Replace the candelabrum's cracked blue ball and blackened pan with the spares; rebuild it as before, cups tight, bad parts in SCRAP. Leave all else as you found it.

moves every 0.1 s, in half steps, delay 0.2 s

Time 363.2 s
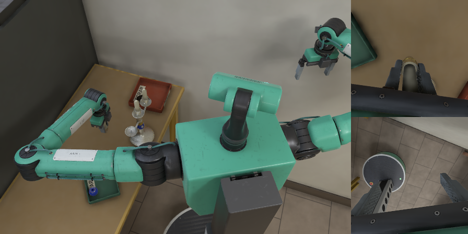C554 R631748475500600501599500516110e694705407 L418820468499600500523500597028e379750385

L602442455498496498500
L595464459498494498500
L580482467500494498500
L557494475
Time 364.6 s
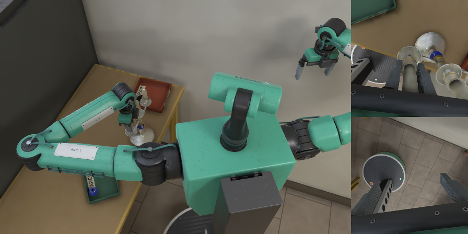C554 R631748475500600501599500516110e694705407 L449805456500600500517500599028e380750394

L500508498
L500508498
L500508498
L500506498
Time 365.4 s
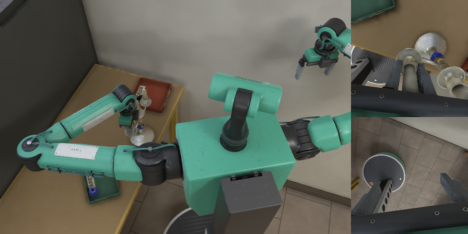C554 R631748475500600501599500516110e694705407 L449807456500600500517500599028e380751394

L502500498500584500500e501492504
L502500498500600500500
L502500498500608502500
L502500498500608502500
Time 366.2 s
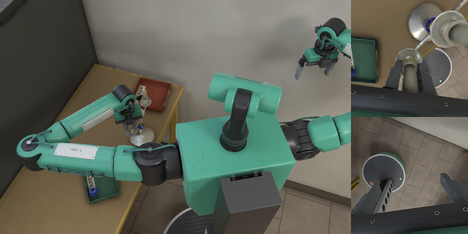C554 R631748475500600501599500516110e694705407 L449807456500600500600500507028e380750394

L502500498500610502500
L502500498500608502500
L502500498502608502500
L502500498502608502500
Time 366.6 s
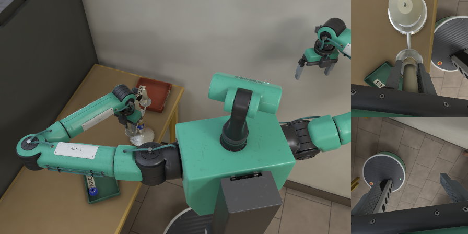C554 R631748475500600501599500516110e694705407 L449808456500600499575499434028e380750394

L502500498502608502500
L502500498502608502500
L504500497502608502500e501496504
L504500497502608500500
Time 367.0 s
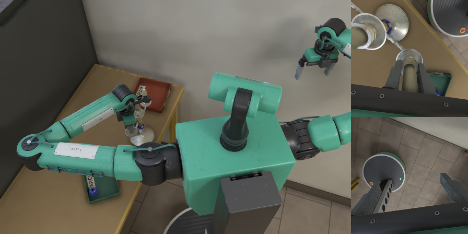C554 R631748475500600501599500516110e694705407 L449808456500600499506499400028e380750394

L502500498502608500500
L502500498502608500500
L502500498502610500500
L502500498502610500500e500492502
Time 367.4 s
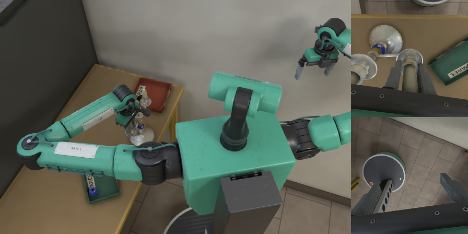C554 R631748475500600500599500516110e694705407 L449808456500600499434499425028e380750394

L502500498502608500500
L502500498502608500500
L502500498502608500500
L502500498500606500500
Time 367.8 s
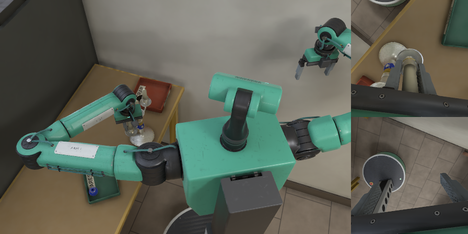C554 R631748475500600501599500516110e694705407 L449808456499600500400499494028e380749394

L502500498500592500500
L502500498500574500500
L502500498500544498500
hold
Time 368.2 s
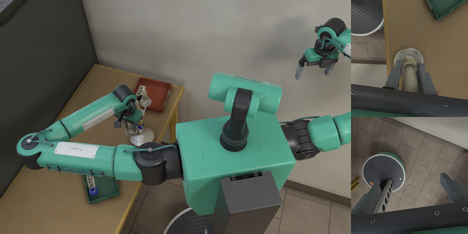C554 R631748475500600501599500516110e694705407 L449808456499600500418499557028e380749394

hold
hold
L500498498500500500500
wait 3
L500500498500470500510
L500500498500438498509
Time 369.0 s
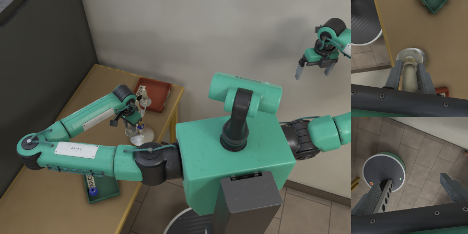C554 R631748475500600500599500516110e694705407 L449808456499600500422500563028e380749394

L502500498502412498500
L500500498502396500500
L500498498500388500500
L500498498500388500500e501500504
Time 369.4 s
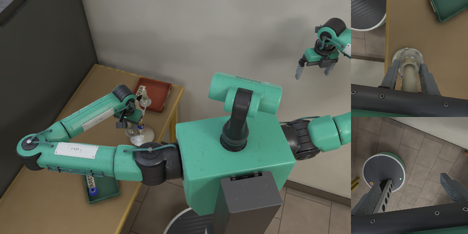C554 R631748475500600501599500516110e694705407 L449808456500600500402500520037e380750394

L502500498500388498500
L502498498500388498500
L500498498500386500500
L500500498500386500500e501496504
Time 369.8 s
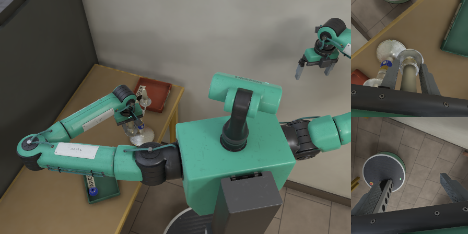C554 R631748475500600501599500516110e694705407 L449808456500600500418500442037e380750394

L500500498500388500500
L500498498502388500500
L500498498502388500500
L500498498500388498500
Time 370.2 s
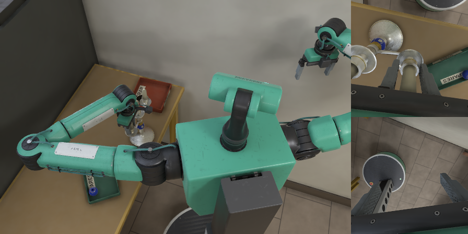C554 R631748475500600501599500516110e694705407 L449808456500600500486500401037e380750394

L500498498500386498500
L500498498500386500500e500500502
L500500498500388500500
L502500498500388500500
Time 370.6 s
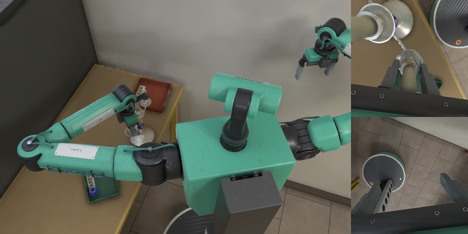C554 R631748475500600501599500516110e694705407 L449808456500600500563500423037e380751394

L500500498500388500500
L500498498500388500500e501496504
L500498498500386500500
L500498498502388500500
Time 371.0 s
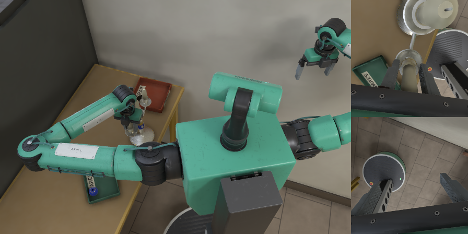C554 R631748475500600501599500516110e694705407 L449808456500600500600500493037e380751394

L500498498502388500500
L500498498500388500500
L502500498500386498500
L502500498500386498500e500496502
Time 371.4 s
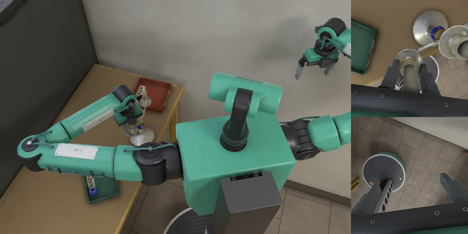C554 R631748475500600501599500516110e694705407 L449808456500600500573500568037e380752394

L500498498500388500500
L500496498500392500500
L500500498500404500500
L500500498500426500463
